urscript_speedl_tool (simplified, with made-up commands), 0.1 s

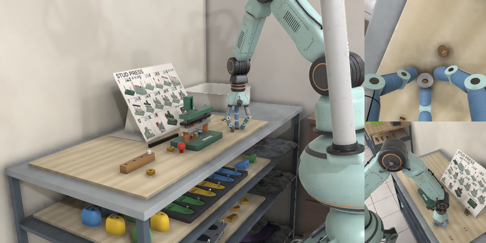R 221 413 1502, -1 100 0, -83 -1 55, 28, tips 0 -21 147, 19 11 146, -19 11 147. Base. Camera 441, -1 25 97, 100 3 0

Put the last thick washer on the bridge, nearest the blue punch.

speedl(in_tool([0.000, 0.000, 0.000, 0.00, 0.00, 0.00]), a=5)
rq_move(220)
set_thumb([0.000, 0.026, 0.000])
set_index([-0.023, -0.012, 0.001])
set_middle([0.030, -0.017, 0.001])
set_base([0.000, 0.000, 0.00])
